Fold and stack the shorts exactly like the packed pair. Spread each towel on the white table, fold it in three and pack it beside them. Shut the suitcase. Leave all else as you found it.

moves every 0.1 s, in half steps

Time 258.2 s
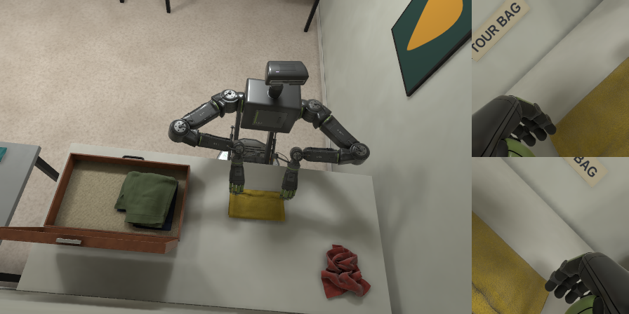C565 R532856373498598482507482402052t515513625i521581625m504580625r487581622l472583609e457797418 L591856367499598482522518596052t515487624i521420626m504419625r487419622l472417609e673801399

R499440496522498497500 L499438496522504497500
R499440494520498499500 L499438494520504497500
R499446494516500500500 L499446494518502498500
R499454494514500498500 L499454496514502498500
R499472496 L498472498
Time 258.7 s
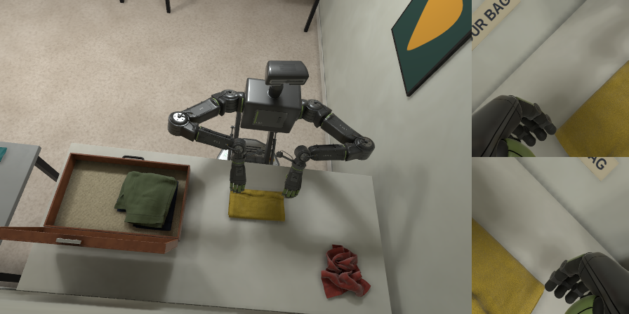C565 R532841371500600499508499400052t515513625i521581625m504580625r487581622l472583609e457787421 L591841366501600499524500597052t515487624i521420626m504419625r487419622l472417609e673790401

L498490500502500500500
hold
hold
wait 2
R501500504
hold
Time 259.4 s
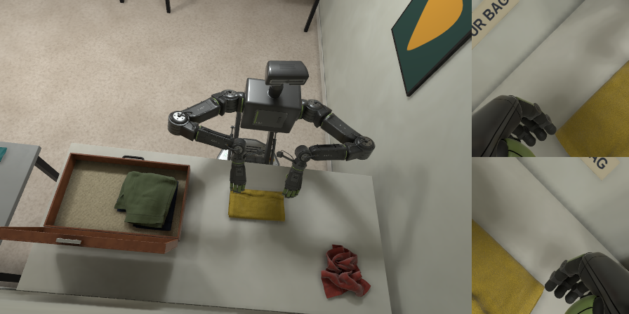C565 R532840371500600500508500400052t515513625i521581625m504580625r487581622l472583609e457786421 L591840366501600500524499597052t515487624i521420626m504419625r487419622l472417609e673790401

hold
hold
R500512498t500493500i500507500m500507500r500508500l501505500 L502512498t500507501i500492500m500493500r500493500l501496500
R499526492 L501526494
R500534488 L499536490t500506500
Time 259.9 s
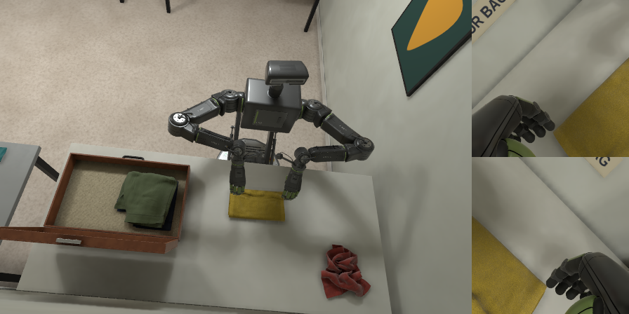C565 R532844370500600500508500400064t515508625i521587626m504586625r487588622l473588609e457788420 L591844365501600500524499597064t515493625i521413626m504413625r487413622l473413609e673791400

R500540486e505514489 L496540488
R500546486l500501500 L498544486500498500500
R500550484 L498548484e493520491
R500552484l499502500 L498552482e493522491
R500552482 L496554482498498500500e490526489
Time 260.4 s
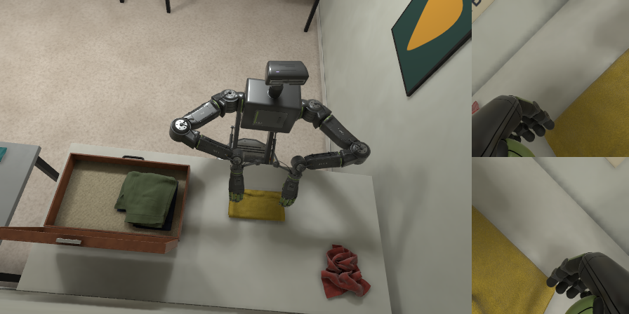C565 R532858365500600500508500400066t515506625i521587625m504587625r487588622l472590609e459794417 L590858360501600501524499597067t515494624i521412626m504412625r487412622l473413609e671797398

R500552482 L498554484
R500552484 L498552484
R500548486 L498546486
R498542486500502500500 L498542488500498502500
R498536488e507514491 L498536488
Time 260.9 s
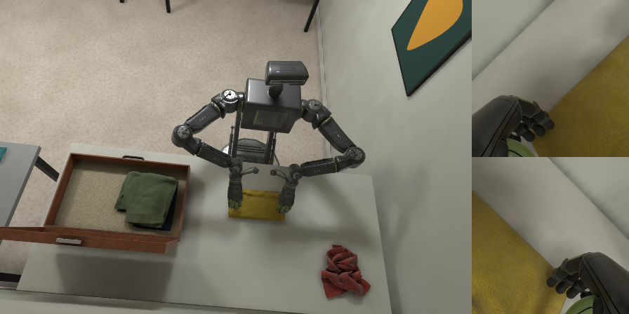C565 R531872360500600501507501400066t515506625i521587625m504587625r487588622l472589609e461802414 L589872356500600501522499598067t515494624i521412626m504412625r487412622l473413609e669805395

R501528492 L499528490
R501514496 L499514496
hold
hold
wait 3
R500496500
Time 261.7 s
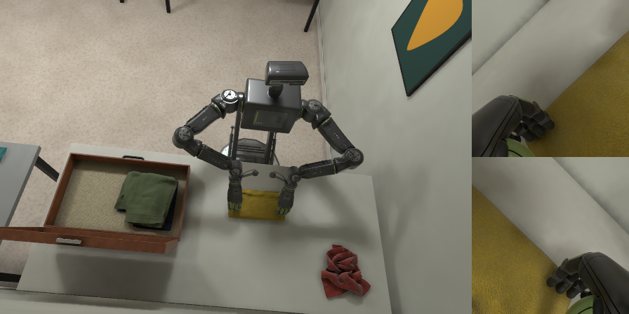C565 R531875359500600501507501400066t515506625i521587625m504587625r487588622l472589609e462803413 L589875354500600501522499598067t515494624i521412626m504412625r487412622l473413609e668808395

L500496500
hold
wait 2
R500500502 L500500502
R500504502 L500504502
R500506502 L500506502
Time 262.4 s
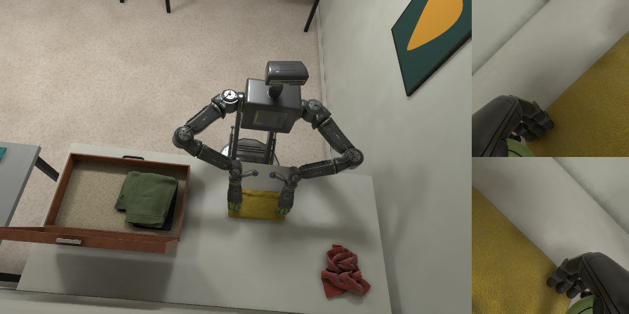C565 R531875359500600500507500400066t515506625i521587625m504587625r487588622l472589609e462804412 L589875354500600501522499598067t515494624i521412626m504412625r487412622l473413609e668808395

R500506502 L500504502
R500506502 L500504502
R500506502 L500506502
R500506502 L500506502
R500506502 L500506502
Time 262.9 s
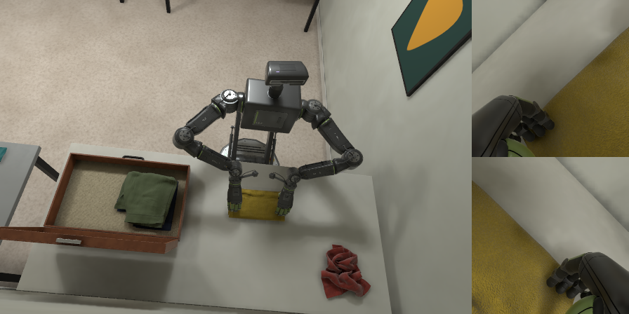C565 R531877359500600500507500400066t515506625i521587625m504587625r487588622l472589609e462805412 L589877354500600500522500598067t515494624i521412626m504412625r487412622l473413609e668809395

R500506502 L500506502
R500506502 L500506502
Rt501499499 L500506502
Ri501500500m501501500
R500506502
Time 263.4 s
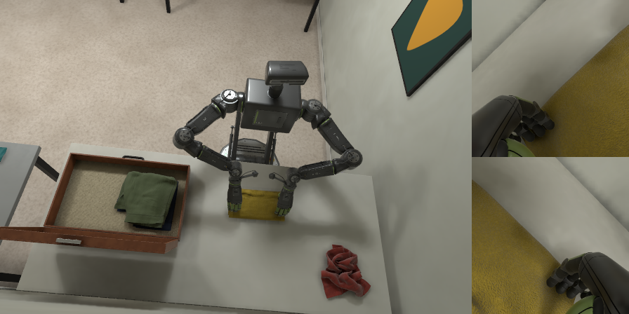C565 R531878359500600500507500400066t515506624i521587625m504587625r487588622l472589609e462805412 L589878354500600500522500598067t515494624i521412626m504412625r487412622l473413609e667810395

Lm499500500r500500499
R500504502m500501501 Li500501500
Lt501499500
Rt501500501m500502501
Rt500507501i500495500m500495500r500495500l500496500 Lt501494500i500505500m500505500r500506500l499505500
Rl500496500 L500504502
Rt500505500i500495500m500495500r500495500l500498500 L500506502t500494500i500505500m500505500r500505501l499505500
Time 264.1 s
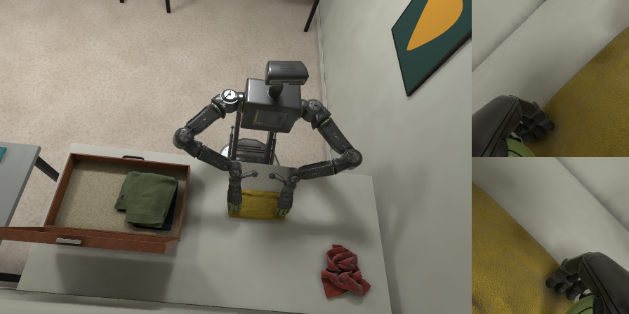C565 R531878359500600500507500400061t515509625i521585625m504584625r487585622l473584611e462806412 L589878354500600500522500598060t515491624i521415625m504416625r487416621l473417609e667810395

R501506504t500504500i500495500m500495500r500495500l500502499 Lt500495500i500505500m500505500r500505500l500505500
Rt500504500i500495500m500495500r500495500l499503498 Lt500495500i500505500m500505500r500505500l500505500
Ri500495500m500495500r500495500l499507498 L503506504t500495500i500505500m500505500r500505500l500505500
Rt501504500i500495500m500495500r500495500l499508498 Lt500495500i500505500m500505500r500505500l500505500
Rt501504500i500495500m500495500r500495500 Lt500495500i500505500m500504500r500505500l500505500
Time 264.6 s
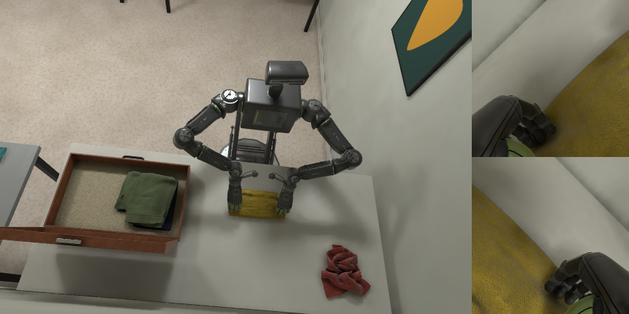C565 R531878359500600500507500400052t514511625i521579625m504578625r487578622l473586610e462806412 L589878354500600500522500598050t515486624i521421625m504422625r487423622l472425609e667810395

R498508502t501505500i500495500m500496500r500495500 L503506504i500505500m500504500r500505500l500505500
Ri500495500m500496500r500494500 Lt500501500i500505500m500504500r500505500l500505500
R499506504t500505500i500495500m500496501r500494500 Li500505500m500504500r500505500l500505500
Rt500505500i500495500m500496501r500494500 Li500505500m500504501r500505500l500505500
Rt500505500i500495500m500496500r500494500 Li500505500m500504501r500505500l500505500
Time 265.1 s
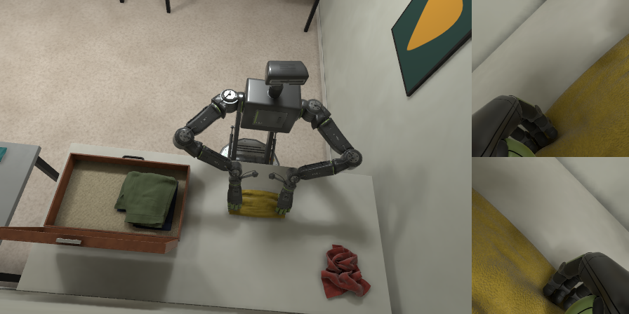C565 R532878358500600500508500400043t515515625i521573626m504572625r487570622l472590609e462806412 L589878354500600500522500597043t515485624i521426626m504428625r487430622l472433609e667810395

Rt500505500i500494500m500495500r500494499 L503508504i500506500m500504500r500505500l500505500
Rt500505500i500494500m500495500r500494499 Li500506500m500505500r500505500l501505500
Rt501505500i500494500m500495500r500494500 Li500506500m500505500r500505500l501505500
Rt501506500i499494500m500495500r500495500 Li500507499m500504500r500505500l500505500
Rt501506500i499493500m499495500r500495500 Li500507499m500505500r500506500l500505500
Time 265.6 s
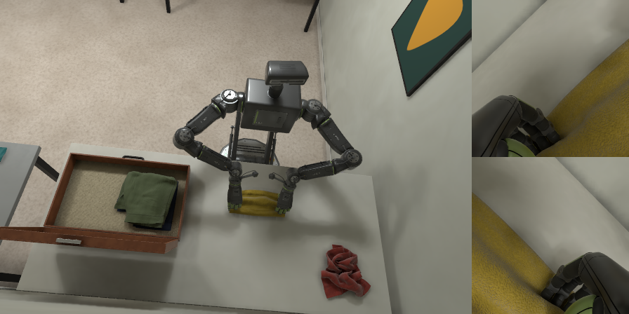C565 R532878359500600500508500400032t515519625i521566626m505565625r487562622l472590609e462806412 L589878354500600500522500597037t514486624i521433626m504434625r487437622l473441609e667810395

Rt500506499i500493499m499495500r500494500 Lm500504500r500506500l500505500
Rt500507499i500492499m500495500r500495500 L504506503i500505500m500504500r500506500l500505500
Ri500493499m500495500r500494500 Li500504500m500504500r500506500l500505500
Rt500506500i499494500m500495500r500494499 Li499505500m500504500r500506499l500505500
Rt500501500i499494500m500495500r500494499 Li499505500m500504501r500507499
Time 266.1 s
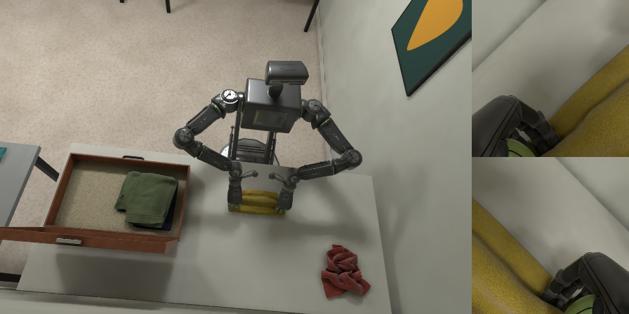C565 R532878359500600500508500400021t515523625i521559626m504558625r487554622l472590609e462806412 L589878354500600500522500597031t514486624i522439626m504441625r487446622l472449609e667810395

Ri500493499m500495500r500494499 Li499506500m500504501r500506499
Ri500491499m500494500r500494500 L504508503i500507499m500505500r501505500
Ri500492499m500494500 Li500507499m500506499
R497506504i499492498m500494500 L505508505i500507499m500505499
Ri499497499m500493499 Li500506499m499505500r500501500
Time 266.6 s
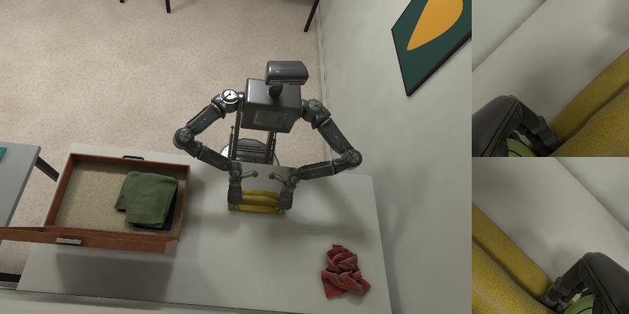C565 R532877358501600500508500400017t515520625i522552626m504552626r487549622l472590609e462805412 L589878354500600500522500597025t515487624i521446626m504447625r488453622l472451609e667810395

Rt501517497i499491497m500496498 Li500506499m500505500
Rt503531491i498484493m501493495l501499500 Li499506499m500505500
Rt504541485i498478490m501490494 L504506503t501484499m500502499
R497508504t504539485l500499500 Lt502469495i498510496m500505497
Rl500498501 Lt504458488i498517492m501508495
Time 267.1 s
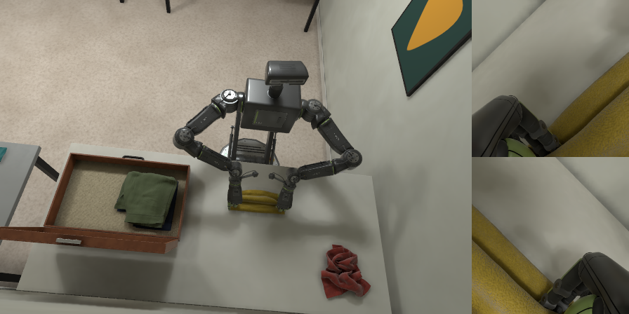C565 R532878359501600500508500400010t514524624i521548625m503550625r487548623l472589609e462806412 L588878354500600500522500597015t515481624i521450625m504450625r488453622l472451609e667810395

R496506503t505539485i497480490m502489495 Lt504459486i498520490m501511494
Lt504461486i498521490m501513495
Rl501501500 Li498521489m501513494
Rt505540484m502488494 Lt504461485
L506508503t504460485
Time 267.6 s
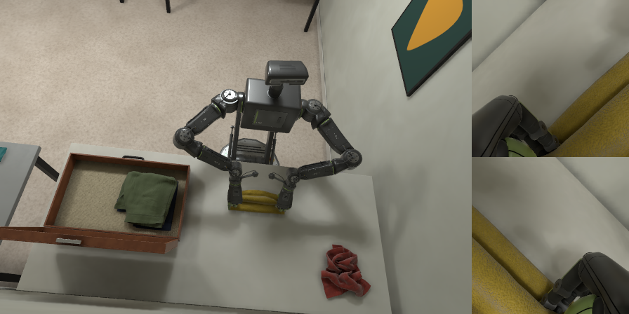C565 R532878359500600500508500400009t515525624i521548625m504549626r487548623l472588610e463806412 L588878354500600500522500597010t515476624i521451625m503451626r487452622l472451609e667810395

hold
hold
Lt504460484
hold
L506506501
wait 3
R498496502 L506496501
R498484502 L504482503500498498500
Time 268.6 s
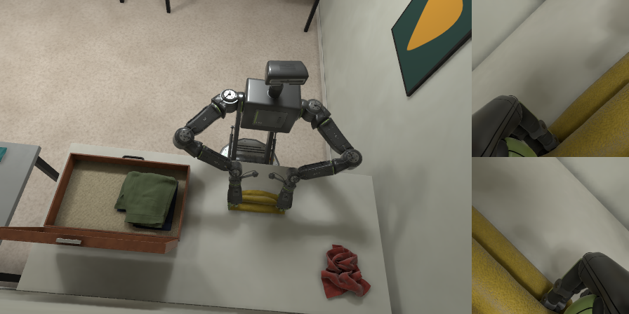C565 R532877359500600500507500400009t515525624i522549625m506549626r487548623l472588610e462805412 L588878354500600500522500597010t516475624i521450625m503451626r487452622l472451609e667810395

R498472502 L504470501
R499464504 L502462502
R499456504 L501454504
R498452502 L500450502
R500448502e499468504 L502448500e498468502
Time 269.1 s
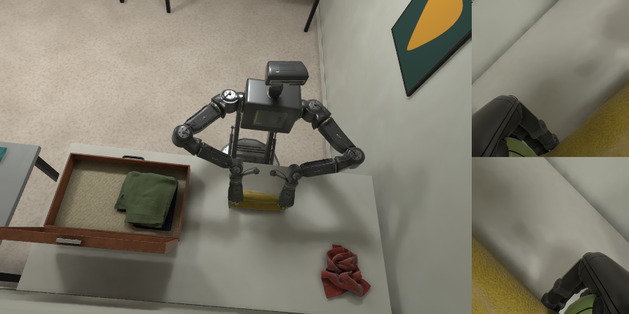C565 R532868359500600500507500400009t515525625i522549625m506550626r487548623l472588610e461801413 L589868354500600500522500598009t515475624i521450626m503451626r487452622l472451609e668805395

R500446502e501466504 L502446500e503466504
R500444502500502502500e501468504 L502444500500502500500e505468505
R498444502e499472506 L500444500
R500444502500502500500e501474506 L500444498500502500500
R500446502500502500500e501474506 L501444496500504498500
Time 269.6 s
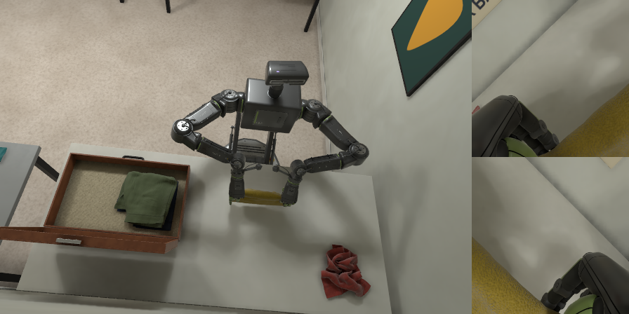C565 R532853359500600500506500400009t515525625i522549625m506550626r487548623l472588610e461792415 L588853354500600500523500597009t516475624i521450626m503451626r487452622l472451609e669797396

R500448502500502500500 L501448496
R500450502500502500500 L500450498500502500500
R498454502 L500454498
R498458500500502500500 L501458496
R498464500 L500464498500502500500
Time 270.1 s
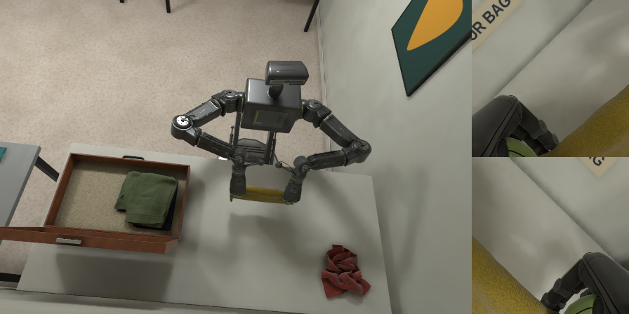C565 R532841359500600500504500400009t515525624i522549625m506550626r487548623l472588610e461787417 L588840352501600500525500597009t516475624i521449626m503451626r487452622l472451609e669791397

R500470502 L500470498
R500482502 L500482500
hold
hold
hold
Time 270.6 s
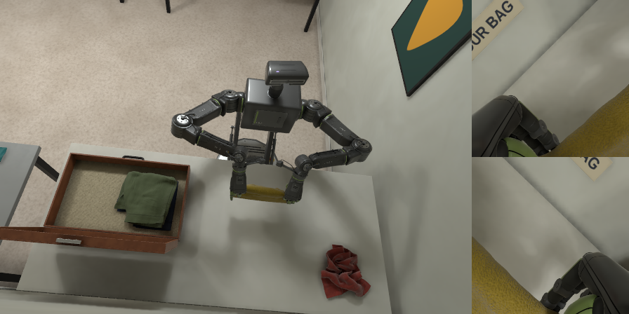C565 R532837359500600500504500400009t515525624i522549625m506550626r487548623l472588610e461785417 L588837352501600500525500597009t516475624i521449626m503451626r487452622l472451609e669790397

L502498502
hold
hold
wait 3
B502497497
B504491492
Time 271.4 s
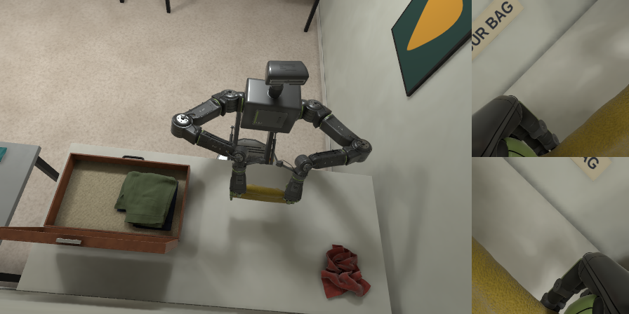C565 R531836359500600500503500400009t515525624i522549625m506550626r487548623l472588610e461785417 L587836352500600500526500597009t516475624i521449626m503451626r487452622l472451609e668790397

B508483485
B511476479
B514469472
B517463467
B519457462
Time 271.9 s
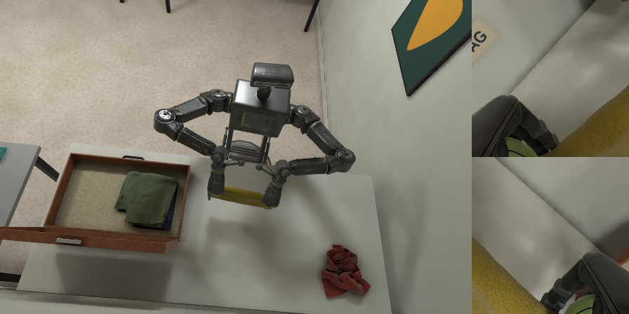C565 R502837358500600501493501400009t514525624i522549625m506550626r487548623l472588610e441785422 L558837345501600500536500593009t516475624i521449626m503451626r487452622l472451609e646790384

B521452458
B523448453
B524444450
B525440447
B526437445
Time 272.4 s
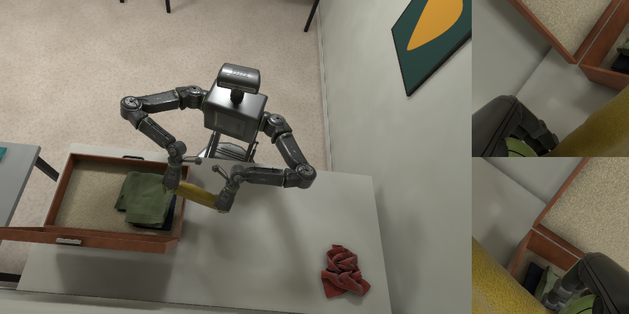C565 R450837364500600501475501403009t514525624i522549625m506550626r487548623l472588610e403785438 L502837340501600500552500585009t518474624i521449626m503451626r487452622l472451609e597790363

B527436443
R499498504m499487493 B528435442
B528435442
B527436443
B526438445
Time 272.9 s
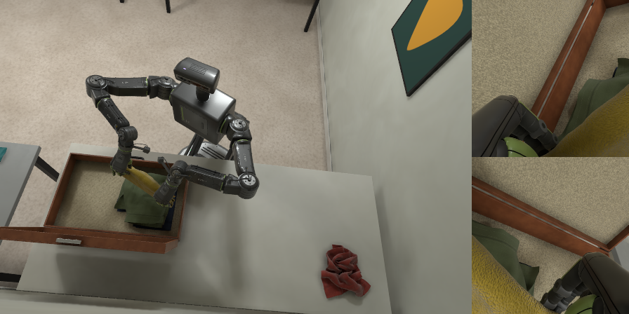C565 R390837383500600501454501411009t512525624i522549625m504550626r487549623l472588610e362785465 L436837349501600500570499572009t519474625i521449626m503451626r487452622l472451609e535789350

B525440447
B524443450
B523448453
B521453457
B519458462
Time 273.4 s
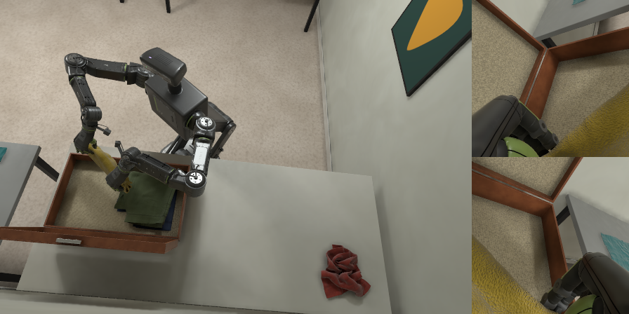C565 R346837408501600500439501421009t512525624i522549625m504550626r487549623l472588610e332785495 L385837367501600499581500558008t520474625i521449626m503452626r488452622l472451609e481789350

B516463468
B513470473
B511477479
B508484485
B504491492
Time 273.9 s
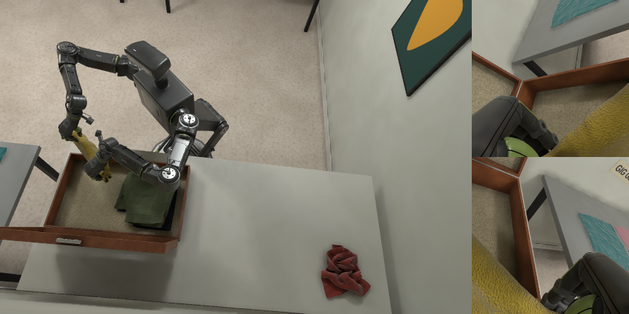C565 R327837423501600500433500426009t511526624i522549625m504550626r487549623l472588610e319785513 L363837378501600499586500551008t521473624i521449626m503452626r488452622l472451609e453789354

hold
hold
hold
hold
hold
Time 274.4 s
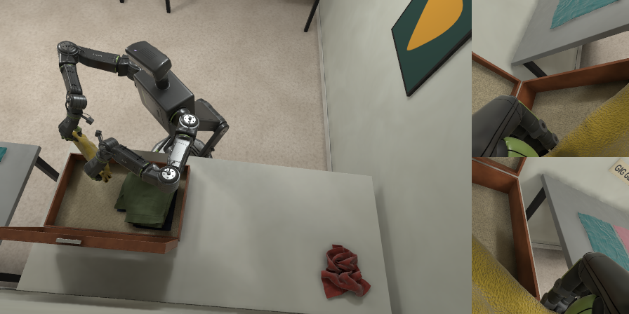C565 R328837423500600500433500426009t511526624i522549625m504550626r487549623l472588610e318785514 L363837378501600500586500551008t521473624i521449626m503452626r488453622l472451609e452790354

R500498502
hold
hold
R507498491500506500500 L498496482500506500500
R509498479500512500500 L489498465500512500500
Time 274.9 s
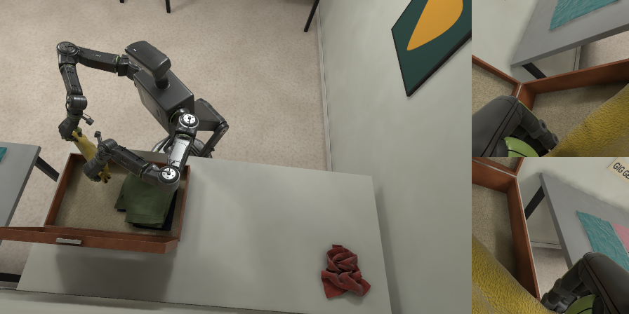C565 R328837421501600500430501428009t511526624i521549625m504550626r487549623l472588610e318785512 L362836376501600499588500548008t521473624i521449626m503452626r488453622l472451609e452790354

R512498470500516500500 L483500452500516502500
R514498466500520502500 L481500446500520502500
R517500463498522502500 L480498442500522500500
R519500463498524500500 L478498442500524502500
R521502463500526500500 L474500443500526502500
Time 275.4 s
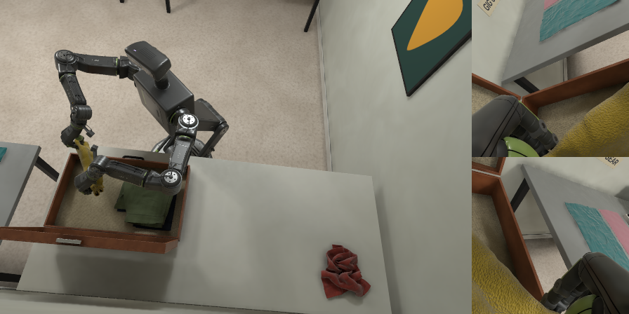C565 R332837411500600500417500444009t511526624i521548625m503550626r487549623l472588610e321783497 L356837360500600500595500530007t522473624i521449626m503452626r488453622l472451609e454794353

R523504463500526500500e523490430 L472502443500528502500
R523504463500528500500 L470504445500528502500e478510503
R521504463498528500500 L471504449498528502500
R522508467498528502500 L472506455498528500500
R522510471500528502500 L473510461500528500500
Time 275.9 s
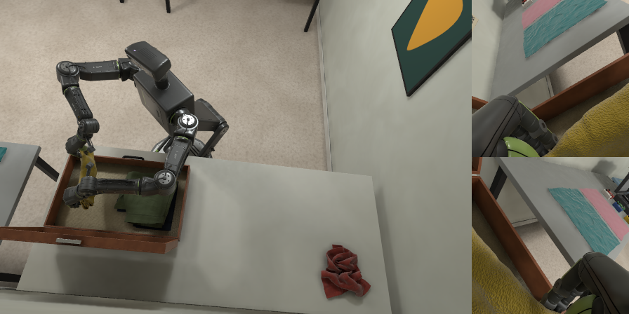C565 R338839401500600500406500467009t510526624i521548625m503550626r487549623l472588610e327781479 L348839345500600500600500504007t523473624i521448626m503453626r488453622l472451609e448798354

R523518473500526500500 L471518468500528500500
R521528477500524500500r502493496 L472526471498526502500
R518536481500524500500t509539485 L475534477498524502500m502510494
R516538484498522500500 L478538483498520500500
R515536488498518500500 L480536489498518500500
